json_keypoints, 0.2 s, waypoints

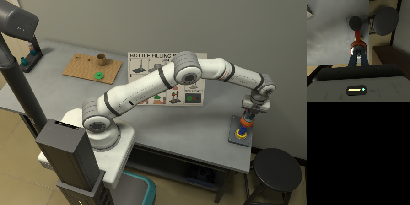R 372 -614 187, 1 0 -100, 3 -100 0, 11. Base. Camera -490 -409 1246, 59 19 -78, 31 -95 1
{"arm": {"points": [371.5, -614.2, 307.0, 371.9, -598.6, 187.0, 372.7, -629.4, 187.0]}, "base": [0.0, 0.0, 0.000]}

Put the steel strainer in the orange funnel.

{"arm": {"points": [370.6, -614.0, 301.8, 371.1, -599.8, 181.8, 371.8, -627.8, 181.8]}, "base": [0.1, 0.0, 0.000]}
